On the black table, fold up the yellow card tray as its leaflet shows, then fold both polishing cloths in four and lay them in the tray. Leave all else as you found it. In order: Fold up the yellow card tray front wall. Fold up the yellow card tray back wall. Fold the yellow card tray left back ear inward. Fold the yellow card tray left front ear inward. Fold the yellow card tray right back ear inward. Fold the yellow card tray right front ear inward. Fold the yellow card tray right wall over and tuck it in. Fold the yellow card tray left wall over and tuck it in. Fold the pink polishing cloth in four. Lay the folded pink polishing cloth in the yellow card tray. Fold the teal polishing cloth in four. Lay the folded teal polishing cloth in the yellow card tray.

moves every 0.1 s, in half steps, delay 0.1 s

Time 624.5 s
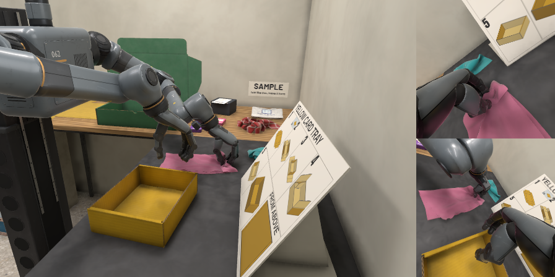C521 R476585432487599494590515541047t517515623i526579625m506578625r485579621e407515353 L517613475496600500400496506000t517460622i524442624m506444625r487448621e451558557

L498482499r500501500
L498482499501500498500
L497484501
L496484500
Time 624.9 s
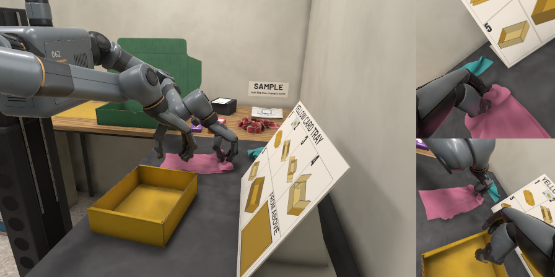C521 R476585432487599494590515541047t517515623i526579625m506578625r485579621e407515353 L517610475497600501400497506000t517460622i524442624m506445625r487448621e451557558

L496484500
L496484500501500498500
L496486500
L494486500e502490505
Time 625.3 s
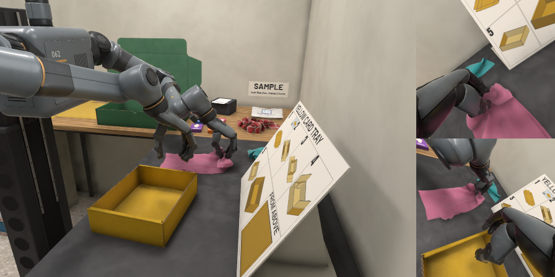C521 R476585432487599494590515541047t517515623i526579625m506578625r485579621e407515353 L516606475497600501400497506000t517460622i524442624m506445625r487448621e451556559

L494488500
L494490500
L494492500498500499500
L496494500
